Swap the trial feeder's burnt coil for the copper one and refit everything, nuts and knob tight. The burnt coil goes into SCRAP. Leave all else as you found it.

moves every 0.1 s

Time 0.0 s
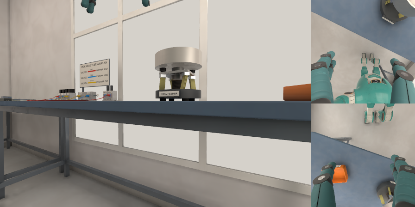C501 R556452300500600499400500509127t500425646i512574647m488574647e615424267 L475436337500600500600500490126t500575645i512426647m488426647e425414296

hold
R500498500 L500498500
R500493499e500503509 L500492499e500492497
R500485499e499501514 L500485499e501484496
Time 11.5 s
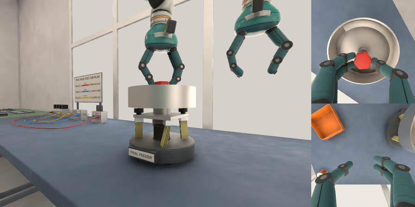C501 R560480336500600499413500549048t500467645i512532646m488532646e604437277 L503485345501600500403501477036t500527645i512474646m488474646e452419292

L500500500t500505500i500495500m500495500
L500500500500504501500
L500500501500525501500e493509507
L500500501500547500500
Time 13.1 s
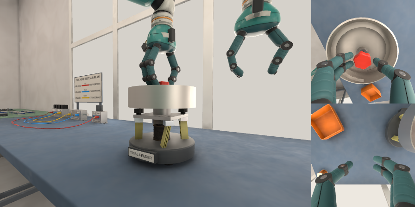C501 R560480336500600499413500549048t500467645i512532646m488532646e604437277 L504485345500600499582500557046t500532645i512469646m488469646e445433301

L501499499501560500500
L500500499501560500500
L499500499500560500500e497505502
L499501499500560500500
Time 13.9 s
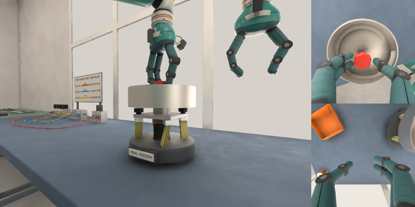C501 R560479336500600500413500549048t500467645i512532646m488532646e604437277 L504485345500600500539500408046t500532645i512469646m488469646e443439304

L499500500500560500500t500490500i500510500m500510500
L500500499500560500500t500497500i500502500m500502500
L500500500500560500500t500499500i500502500m500502500
L499501500500555500500t500498500i500503500m500501500
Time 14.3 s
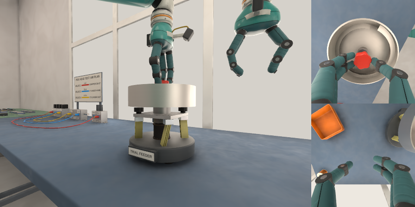C501 R560479336500600500413500549048t500467645i512532646m488532646e604437277 L504484345500600500453500411037t500528645i512473647m488473646e443441305

L499500500500533500500t500492499i500507499m500506499
L500500500500506500500t500487497i500510498m500510498
L501500500500476500500t500490497m500508498e500496498
L501500499500453500500t500489497i500511497m500509498
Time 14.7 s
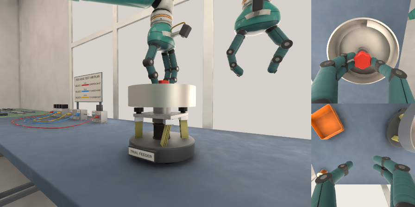C501 R560479336500600500413500549048t500467645i512532646m488532646e604437277 L504484345500600500442500419033t500525645i512475647m488476646e443442305

L501500499500442500500m500509498
L501500500500440500500e502491497
L501500500500440500500t500488496i500511497m500510497
L501500500500440500500
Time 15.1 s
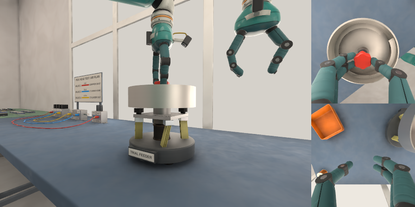C501 R560479336500600500413500549048t500467645i512532646m488532646e604437277 L504485345499600500524500403033t500525645i512475647m488476646e443439304

L501500500500440500500t500487496i500511497
L501500501500441500500
L501500501500441500500e502492496
L501499501500440500500
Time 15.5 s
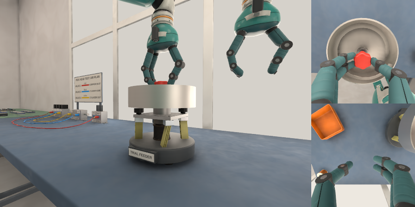C501 R560480336500600500413500549048t500467645i512532646m488532646e604437277 L504485345499600500590501456033t500525645i512475647m488476646e444436303

L501500501500440500500
L500500501500440500500
L500500501500441500500e502491495
L500500501500441500500
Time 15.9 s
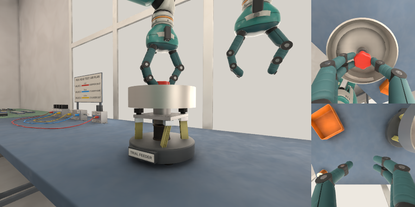C501 R560480336500600499413500549048t500467645i512532646m488532646e604437277 L504485345500600500591500541033t500525645i512475647m488476646e445433301

L499499501500440500500
L499500501500440500500
L499500501500440500500e503490494
L499500500500440500500
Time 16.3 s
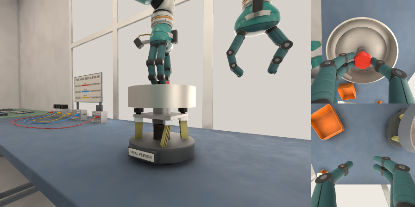C501 R560479336500600499413500549048t500467645i512532646m488532646e604437277 L504485345500600500527500596033t500525645i512475647m488476646e446429299

L499499500500441500500
L499500500500441500500
L499500500500440500500
L499500499499440500500e506489493
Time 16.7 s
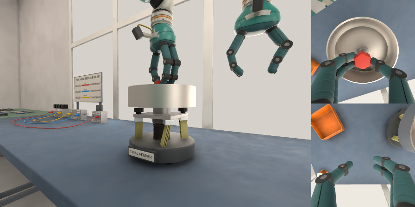C501 R560479336500600500413500549048t500467645i512532646m488532646e604437277 L504484345500600500443500582033t500525645i512475647m488476646e447426297

L499500499499440500500
L500500499500441500500t500490497i500509498m500507498
L500500499500441500500t500497499i500503499m500502499
L500500499500445500500t500501500i500499500m500499500
